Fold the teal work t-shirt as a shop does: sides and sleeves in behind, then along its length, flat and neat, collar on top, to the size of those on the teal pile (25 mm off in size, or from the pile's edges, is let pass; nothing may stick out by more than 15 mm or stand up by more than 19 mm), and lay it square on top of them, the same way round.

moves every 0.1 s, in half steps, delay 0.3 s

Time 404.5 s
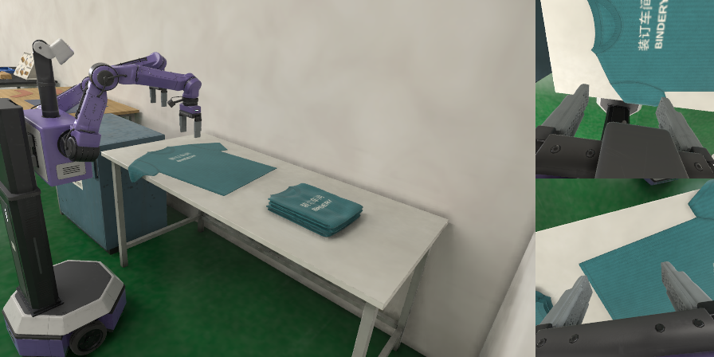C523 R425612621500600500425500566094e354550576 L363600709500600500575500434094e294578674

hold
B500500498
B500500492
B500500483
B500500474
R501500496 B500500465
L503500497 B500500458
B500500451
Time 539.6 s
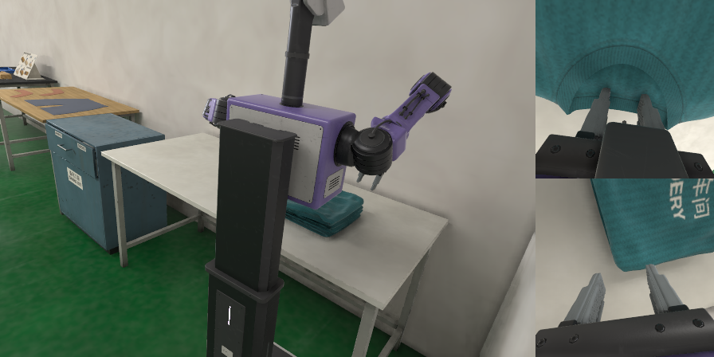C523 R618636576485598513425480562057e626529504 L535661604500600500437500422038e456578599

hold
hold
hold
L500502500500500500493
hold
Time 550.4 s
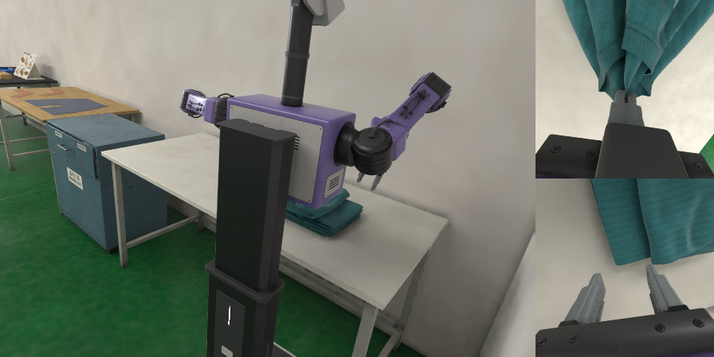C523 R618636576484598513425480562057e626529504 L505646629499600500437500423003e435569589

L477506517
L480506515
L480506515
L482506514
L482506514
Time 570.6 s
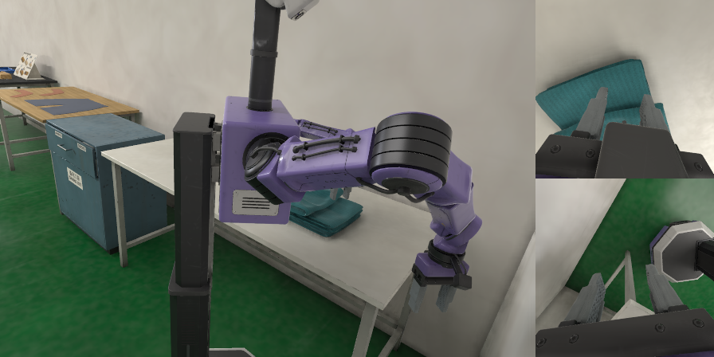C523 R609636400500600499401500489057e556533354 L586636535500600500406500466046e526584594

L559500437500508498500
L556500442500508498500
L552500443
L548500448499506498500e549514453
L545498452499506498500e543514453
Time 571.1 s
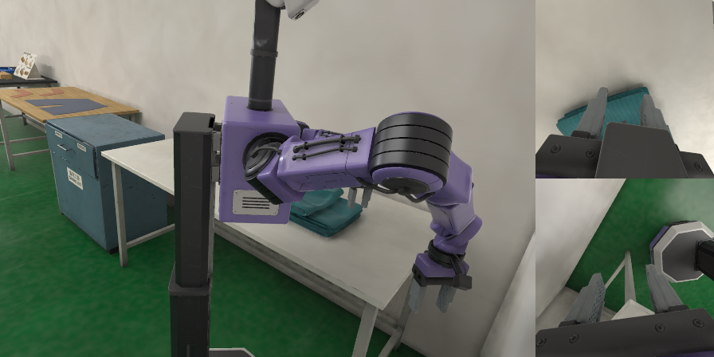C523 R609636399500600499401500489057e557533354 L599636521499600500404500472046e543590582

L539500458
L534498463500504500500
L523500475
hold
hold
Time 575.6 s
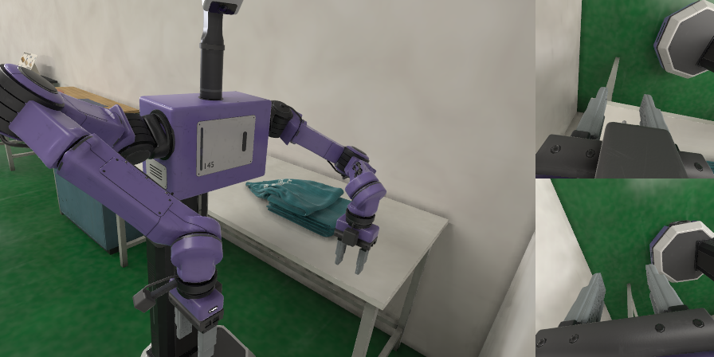C523 R480636368499600500428500569057e412533379 L565636438500600500420500559046e577591520

B426500500
B426500500
B427500500
B428500500
R502500500 B430500500
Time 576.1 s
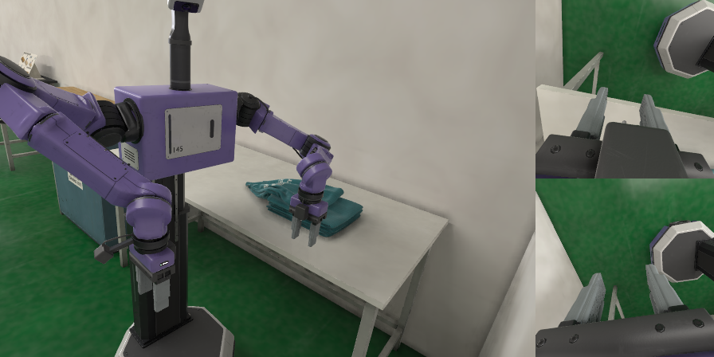C523 R452636395499600499428500569057e384533406 L537636465500600500420500559046e549591547

B432500499
B436500499
B440500500
B444500500
B449500500
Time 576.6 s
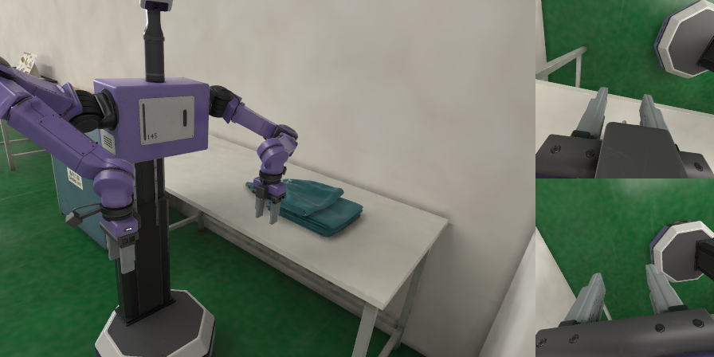C523 R425635421500600499428500569057e357533432 L511636490500600500420500560046e522591572

B455500500
B461500500
B468500500
B474500500
B481500500
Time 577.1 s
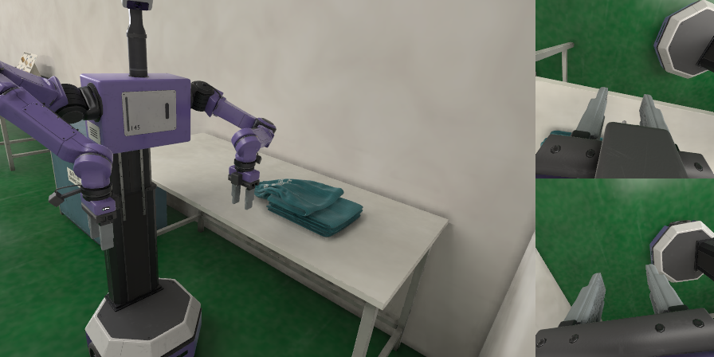C523 R406635439500600499428500569057e338533450 L492635508500600500420500560046e504591590

B488500500
hold
B499500503
B501500509
B500500517
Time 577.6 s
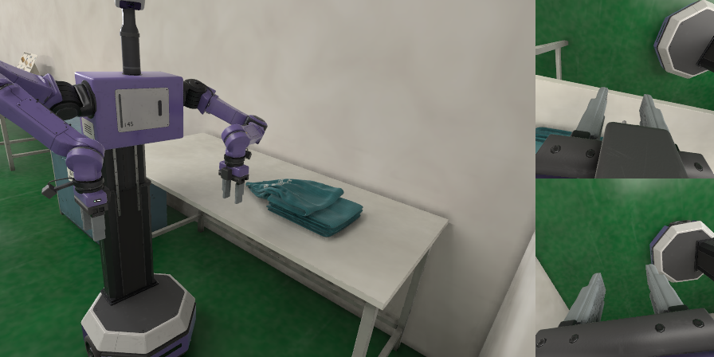C523 R400635445500600499428500569057e332533456 L485635515500600500420500560046e497591597

B500500524
B500500530
R501498502 B500500536
L502500500 B500500542
B500500548
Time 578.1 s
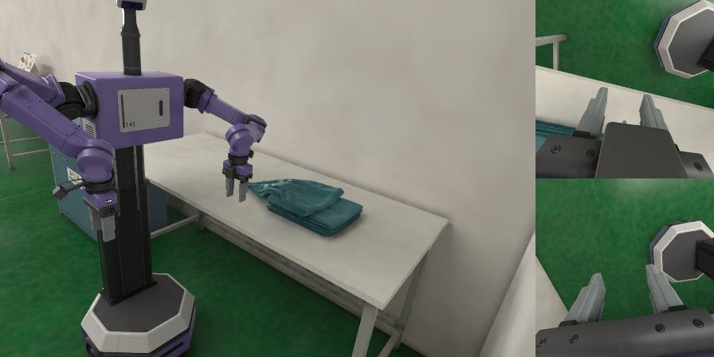C523 R409636447500600499423500564057e340533453 L489636522500600500416500554046e496591605

R502500500 L501500502 B500500553
B500500559
L499500504 B500500563
B500500568
B500500572
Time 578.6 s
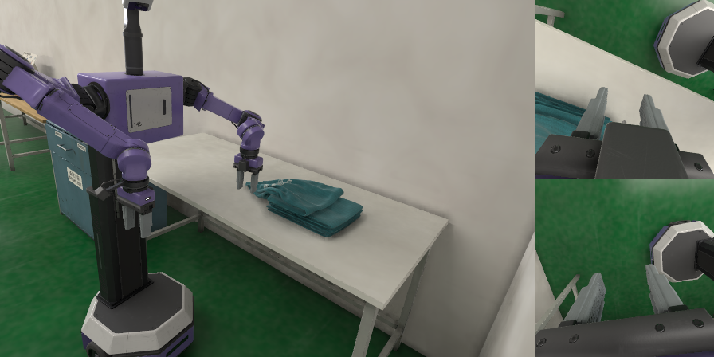C523 R432636455500600499413500549057e364533449 L498636543500600500407500538046e488591626

B500500576
B500500578
L500500502 B500500581
R500500502 B500500583
B500500585
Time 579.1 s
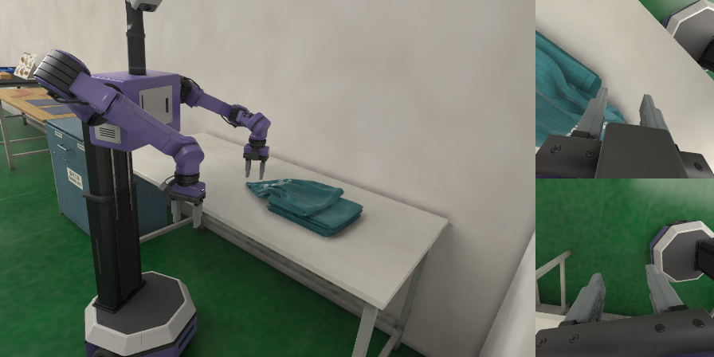C523 R463636474500600499403500524057e398533450 L502636578500600500401500512046e471591655

B500500586
B500500587
R500498502 B500500587
B500500587
B500500586
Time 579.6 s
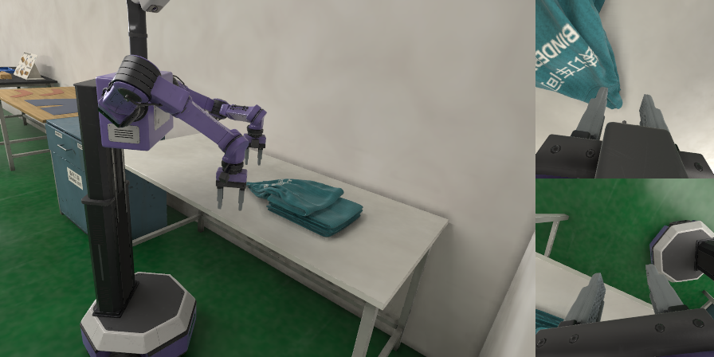C523 R490636507500600499400500493057e436533464 L495636617500600500402500480046e442591681

B500500584
B500500582
B500500579
R500500498 B500500576
B500500572
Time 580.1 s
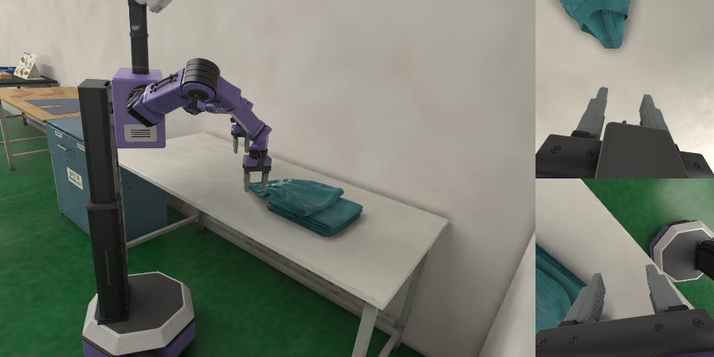C523 R506636546500600499407500462057e468533488 L477636652500600500413500451046e406591696

B500500568
B500500563
B500500559
B500500554
B500500548
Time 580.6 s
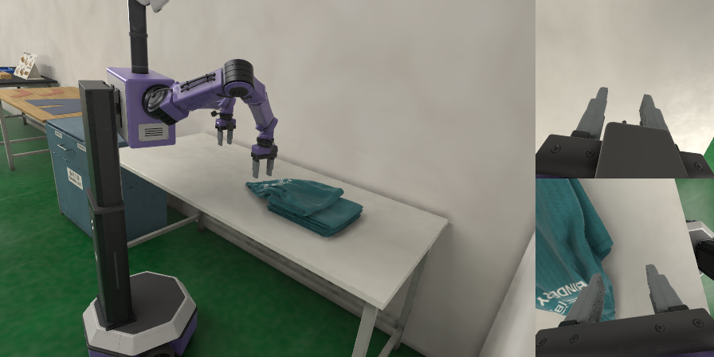C523 R510636581500600499420500439057e488533516 L454636676500600500429500430046e374591700

B500500542
R500500498 L502500499 B500500536
B500500529
B500500523
R500500498 B500500516
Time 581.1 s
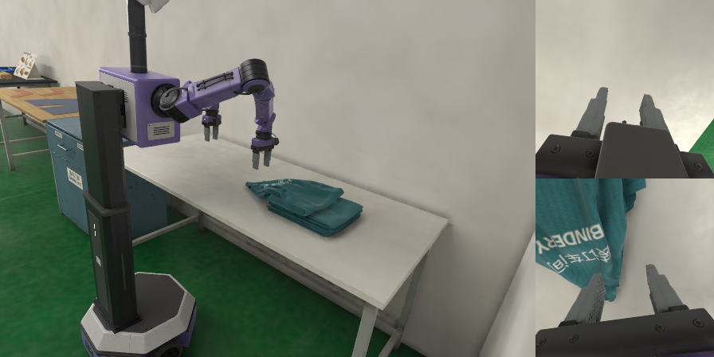C523 R507636604501600499432500427057e497533536 L435636688500600500442500419046e353591698

R501500496 L502498499 B500500510
hold
hold
L500500498
hold
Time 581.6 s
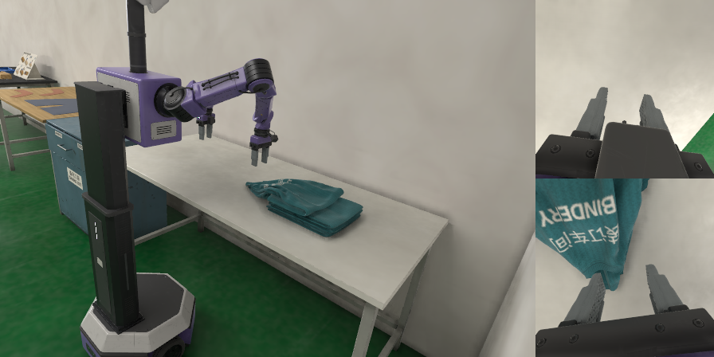C523 R505636611501600499436500423057e499533542 L430636691500600500446500416046e347591697

hold
R499500498 L511500490497500495503
R498500493 L523500481494502492500
R498502491 L536500470491502487500
R497502489 L544502466489504487504e519520488
R497504487 L551504461487504484500e522526485
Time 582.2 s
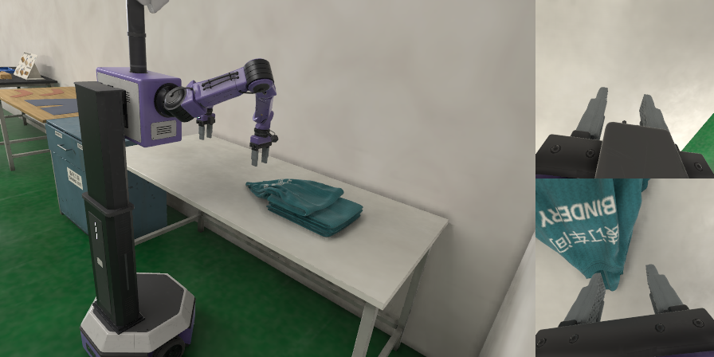C523 R505636610501600499436500423057e499533541 L431636690501600499446500416046e348592696

R497502487 L556504458486504482500e525530482
R497502487 L559508453485504480500e525530482
R496502484 L562508450485504480503e528530478
R494504482500498500500 L565512446485504480500e531532475
R494504482 L569514445485504480500e534532473
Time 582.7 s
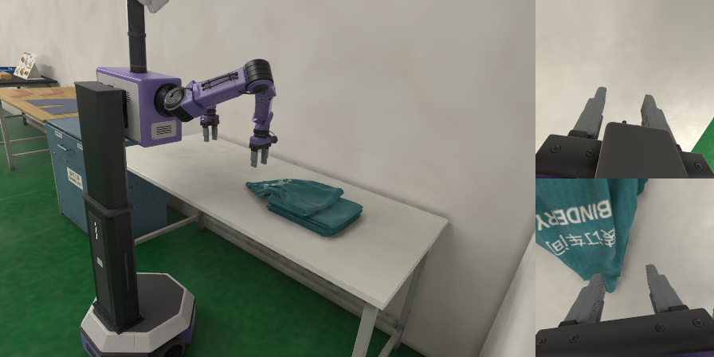C523 R505636608501600500436500423057e499533539 L441636683511599490444498417050e352596694

R494504482 L572518444485504480500e536532470
R495504480 L572520444486504480500e537532468
R495504480 L572522444488502483500e540530465
R495504480 L572524444488502483503e542528463
R495504478 L570528443489502485500e545526462
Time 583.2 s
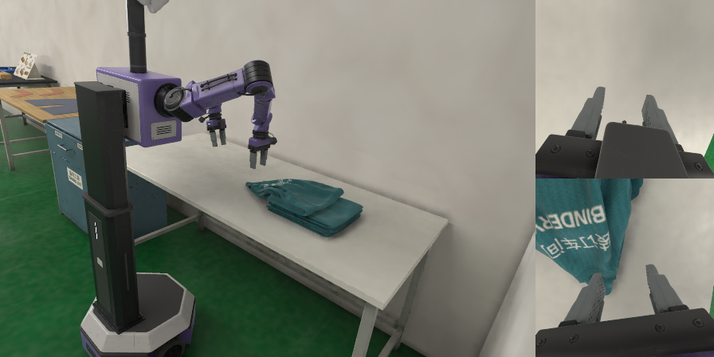C523 R504637604501600500437500423057e498534535 L455639672524595479441497419053e360603688

R495504480 L569530445491502487500e545522460
R495504480500498500500 L567530447492502490500e547516460
R495504480 L564530450e550512459
R495504480 L562532452497500495500e550508459
R495504480 L559532455499500496500e550504459
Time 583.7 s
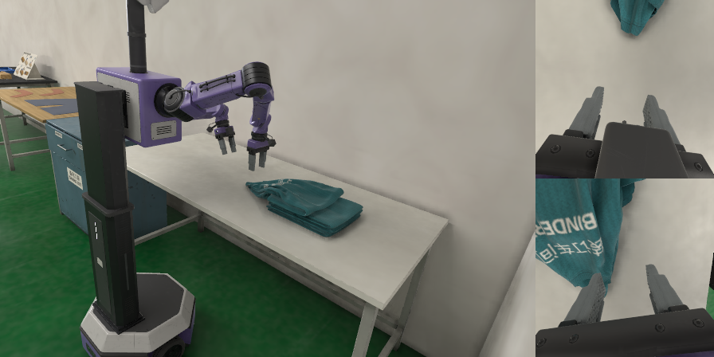C523 R503638600501600500437500423057e498535531 L469645660533590471439496421056e369608680

R494504482 L554536458e548502458
R494504482 L551538461e545500460
R496502484 L546542464e543498459
R496502484 L541542467e541496461
R497502487 L538540472e536496462
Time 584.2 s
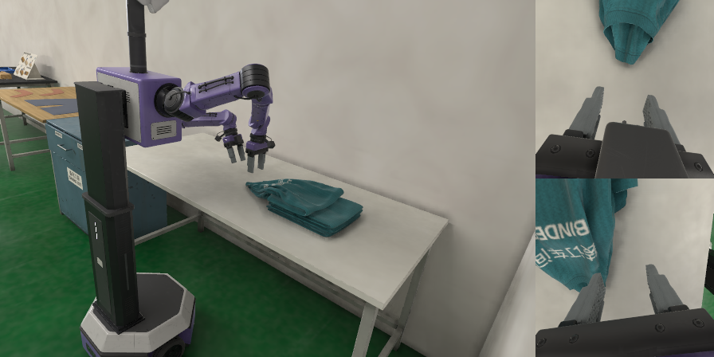C523 R502639596500600500437500422057e497536527 L482652650535588468438496421056e380608671

R497504487 L533540475
R497502489 L528536480
R498502491500498500500 L525530484
R498500493 L515520489
L508510494
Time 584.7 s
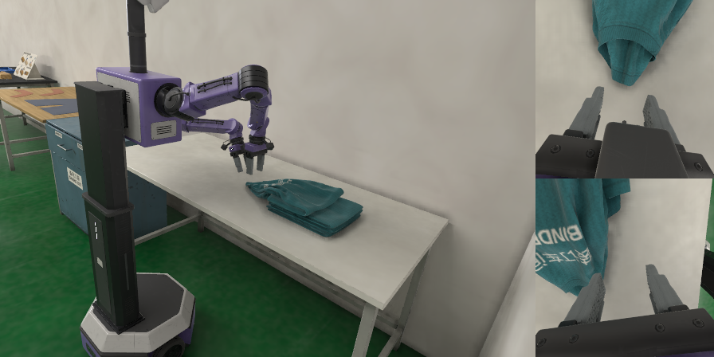C523 R501639593501600500437500422057e496537524 L490660644535588468438496421056e387608663

hold
hold
hold
L502506499
L505516495
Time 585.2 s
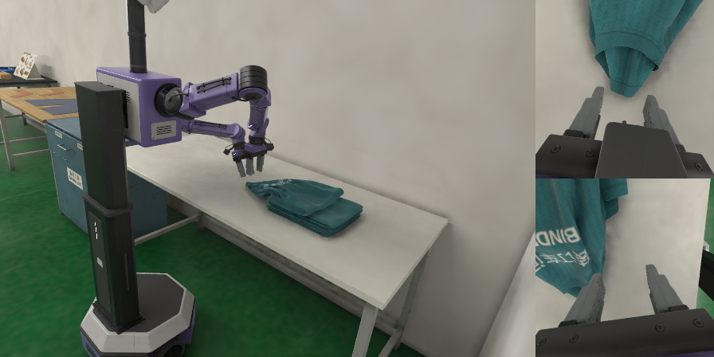C523 R501639592500600500438500422057e495537523 L492663642535588469438497421056e389607661

L508526492
L511532490
L513536489
L513534489
L511532490
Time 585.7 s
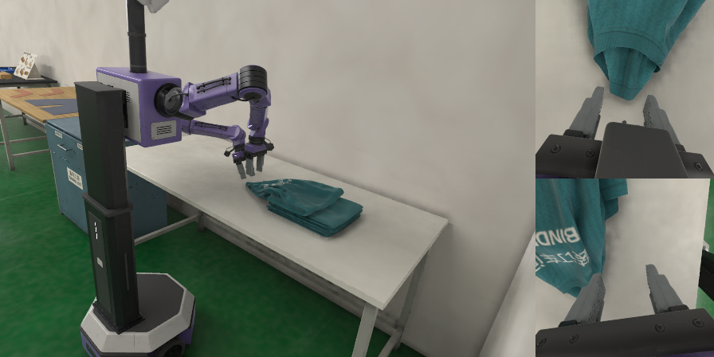C523 R501639592500600500438500422057e495537523 L494667641535588469438497421056e391606659

L508526492
L505518495
hold
hold
L500500500500500500489
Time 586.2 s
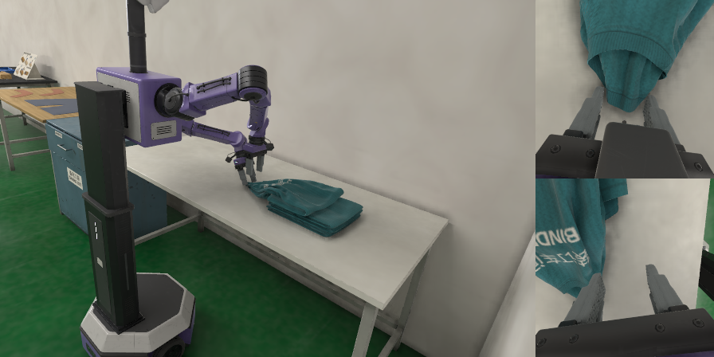C523 R501639592500600500438500422057e495537523 L496673639535588469438497421056e395605654

hold
hold
hold
L500500500500500500490
hold
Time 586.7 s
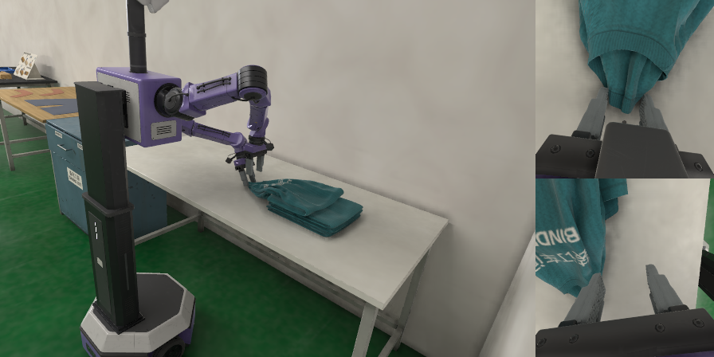C523 R501639592500600500438500422057e495537523 L496674639535588469438497421045e395604653

L498500500500500500497
hold
L498500501500500500490
hold
L500500500
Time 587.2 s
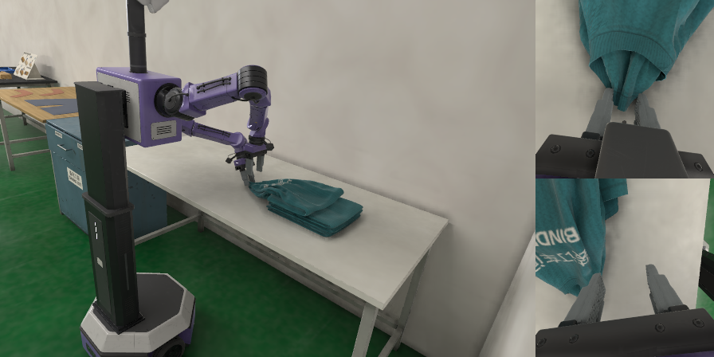C523 R501639592500600500438500422057e495537523 L496674639535588469438497421032e395605654

hold
L500500500500500500490
hold
L500498500500500500497
hold
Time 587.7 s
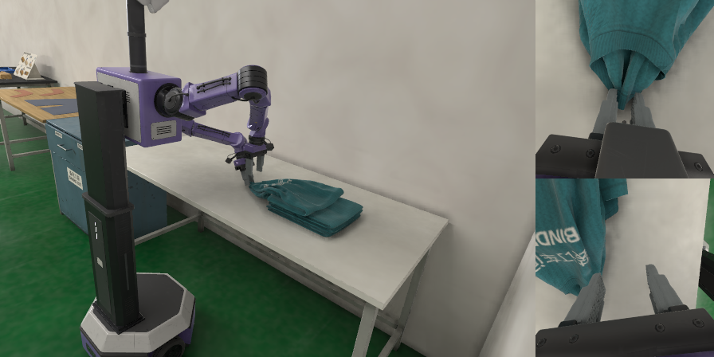C523 R501639592500600500438500422057e495537523 L496674639535588469438497421012e395605654

L500500500500500500495
L500500500
hold
hold
hold
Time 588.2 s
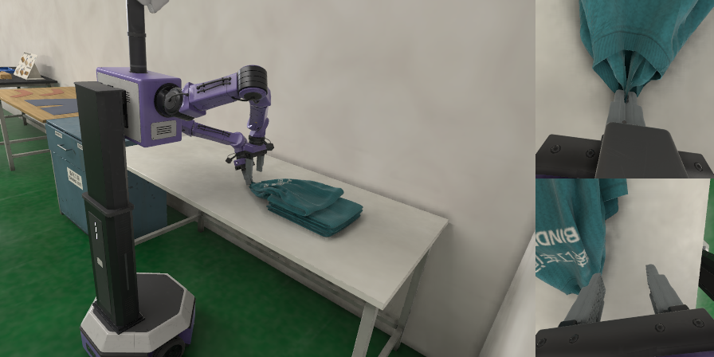C523 R501639592500600500438500422057e495537523 L496674639535588469438497421005e395604654

hold
L495490503e493508504
L492480506e486512513
L487472511501500502500
L484468513
L482464514
L480462514
L478462515501500502500
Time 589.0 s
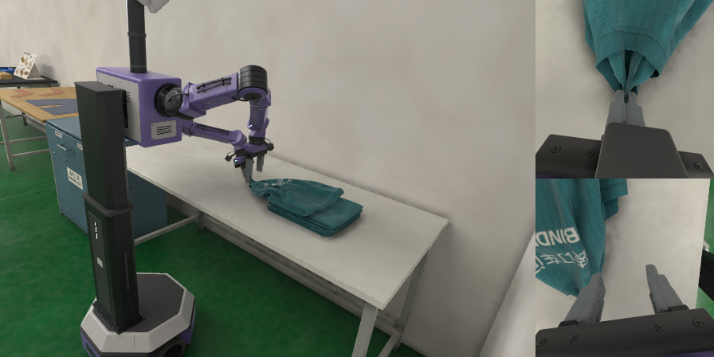C523 R501639592500600500438500422057e495537523 L494670640535589469439497421005e393606656

L477462519e476506529
L474462520501500502500e477506527
L472462522501500502500
L469464523
L466464527501500502500
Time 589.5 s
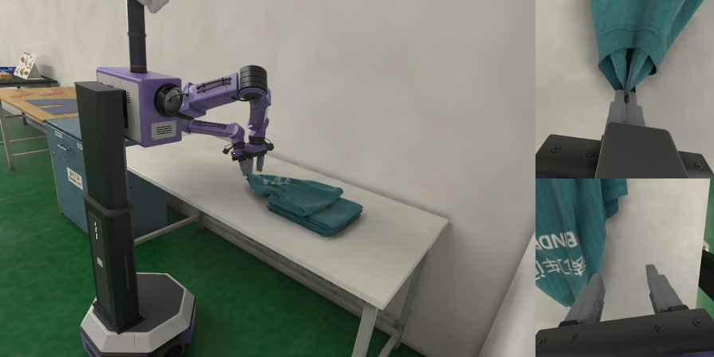C523 R501639592500600500438500422057e495537523 L490662644534589470439497421005e388607663

L464466530503500503500
L459466531503500505500e469500531
L456466534e467502531
L454464536503502505500e465500532
L450464541503500505500e462496538
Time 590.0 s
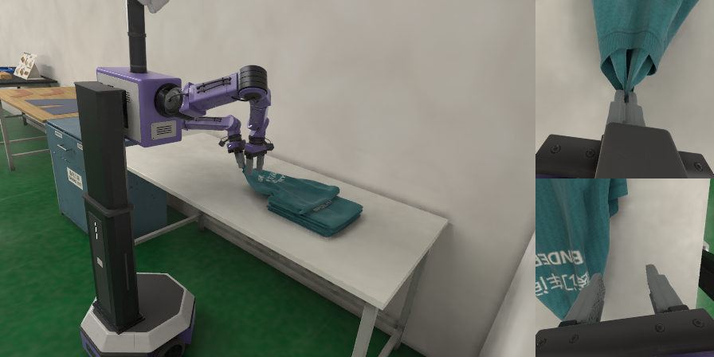C523 R501639592500600500438500422057e495537523 L483655649532590472439498421005e381607671

L446464542503500505500e460494537
L443468545503500505500e457492539
L441470547505500505500e456490536
L440474549504502507500e454490536
L438478550504500507500e452490533
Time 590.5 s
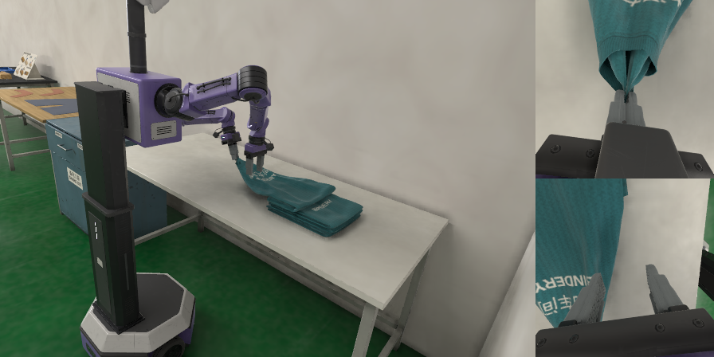C523 R501639592500600500438500422057e495537523 L473647657530592474439498421005e373607678

L438484550504500507500e450490533
L438490550e447492530
L435496552505502505500e446492526
L435500552505502505500e445492523
L433502553504502507500e445492521
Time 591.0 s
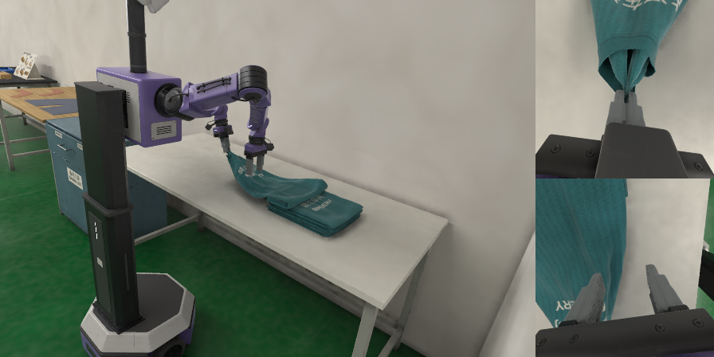C523 R501639592500600500438500422057e495537523 L460643668526594477439498421005e363605685

L433504553504500507500e443492521
L432504555505500505500e442492518
L432506555505500505500e442492516
L431506555505502505500e441490514
L431506555505502505500e443488512
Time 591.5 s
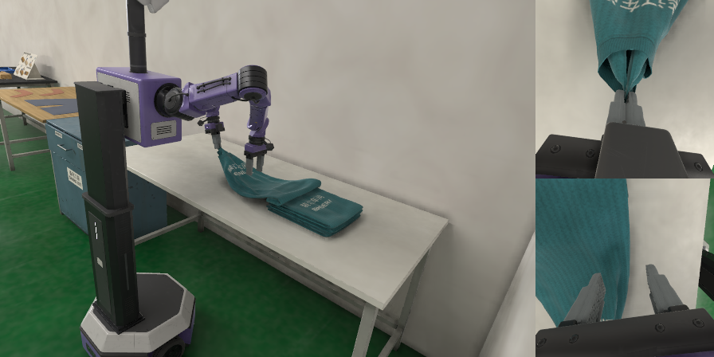C523 R501639592500600500438500422057e495537523 L447643679523595480439498421005e351604690

R500500500 L431508555505502505500e444488511
L431508555505502505500e443478512
L431510555504502507500e445470515
L432510555504502507500
L432510555505502505500
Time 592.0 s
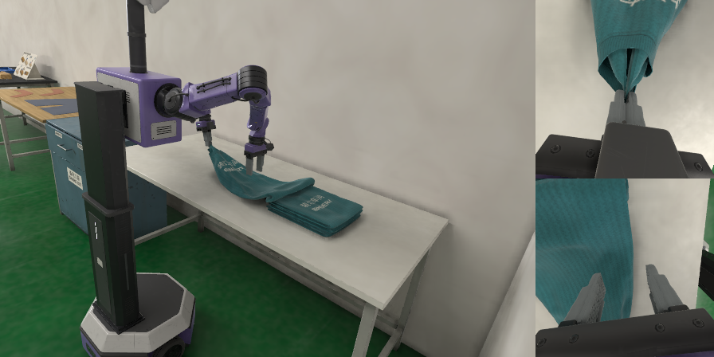C523 R501639592500600500438500422057e495537523 L433645690519597483438499422005e339602692

L433510553505502505500
L435510552505502505500e452484500
L436512550505502505500e457488497
L438512548506502508500e460488496
L441512547507502506500e461478500
